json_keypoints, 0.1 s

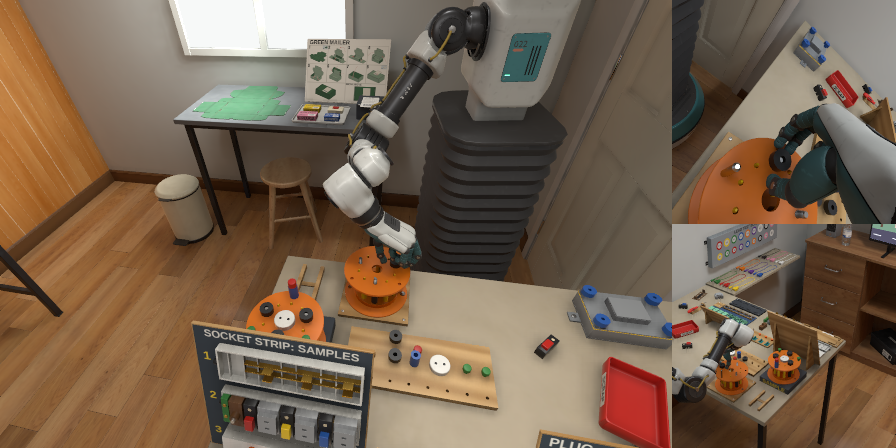R 437 -316 114, 1 0 -100, 12 99 0, 31, tips 15 24 124, 24 70 125, 6 70 125, -10 40 66, -21 40 59. Base. Camera 978 -398 685, -76 -6 -65, -5 100 -4
{"arm": {"points": [436.5, -316.4, 233.6, 434.2, -341.5, 113.6, 440.2, -290.9, 113.7], "thumb": [14.8, 23.8, 124.0], "index": [24.2, 69.7, 125.0], "middle": [6.3, 70.0, 125.0], "ring": [-9.7, 40.4, 66.1], "little": [-21.0, 39.6, 59.1]}, "base": [0.0, 0.0, 0.000]}

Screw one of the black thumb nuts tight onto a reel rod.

{"arm": {"points": [438.2, -315.6, 234.5, 439.7, -340.6, 114.5, 436.4, -289.8, 114.6], "thumb": [15.0, 24.0, 124.1], "index": [24.2, 69.0, 125.0], "middle": [6.3, 69.6, 125.0], "little": [-21.2, 38.7, 59.9]}}
